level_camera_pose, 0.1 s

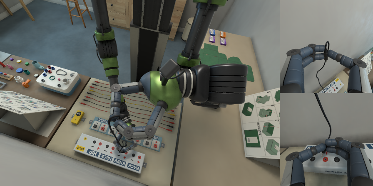R -41 715 82, -14 12 -98, -99 7 14, 0, tips 0 -10 127, 12 5 127, -12 6 132. L -34 224 71, -78 9 -62, -62 0 78, 3, tips 0 10 129, 12 -10 130, -12 -11 131. Base. Camera 810, 5 85 52, 100 -6 0
R490679270486512402401507514000t500500500i500500500m500500500 L491556268422509438438500578003t500500500i500500500m500500500 B500500500

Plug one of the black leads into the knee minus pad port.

R490674273490507401401507511000t500505497i500501500m500492495 L492560268423508437437497578000t500493495i500506497m500507496
